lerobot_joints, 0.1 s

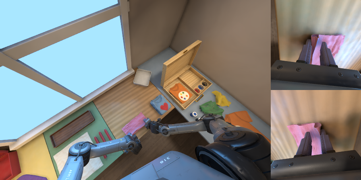R joints 1 40 -78 98 19 -47 -39, 236 -147 22, 39 11 -92, -88 -24 -40, 26. L joints 35 11 -121 88 -35 -76 78, 184 44 22, 39 11 -91, 88 25 41, 26. Torso joints 636. Base. Head -25 67. Camera 214 -24 965, 36 -17 -92, -42 -91 0
{"right_j1.pos": 0.7, "right_j2.pos": 40.4, "right_j3.pos": -77.5, "right_j4.pos": 97.9, "right_j5.pos": 18.9, "right_j6.pos": -46.7, "right_j7.pos": -39.2, "right_grip.pos": 27, "left_j1.pos": 35.2, "left_j2.pos": 10.7, "left_j3.pos": -120.6, "left_j4.pos": 87.8, "left_j5.pos": -34.8, "left_j6.pos": -75.6, "left_j7.pos": 77.7, "left_grip.pos": 28, "t1.pos": 636.0, "forward.pos": 0.0, "left.pos": 0.0, "turn_left.pos": 0.0, "pan.pos": -24.6, "tilt.pos": 66.6}

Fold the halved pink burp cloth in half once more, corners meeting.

{"right_j1.pos": 0.6, "right_j2.pos": 40.6, "right_j3.pos": -77.6, "right_j4.pos": 98.3, "right_j5.pos": 18.9, "right_j6.pos": -46.9, "right_j7.pos": -39.3, "right_grip.pos": 31, "left_j1.pos": 35.2, "left_j2.pos": 10.9, "left_j3.pos": -120.4, "left_j4.pos": 88.0, "left_j5.pos": -34.9, "left_j6.pos": -75.8, "left_j7.pos": 77.6, "left_grip.pos": 28, "t1.pos": 636.0, "forward.pos": 0.0, "left.pos": 0.0, "turn_left.pos": 0.0, "pan.pos": -24.6, "tilt.pos": 66.6}
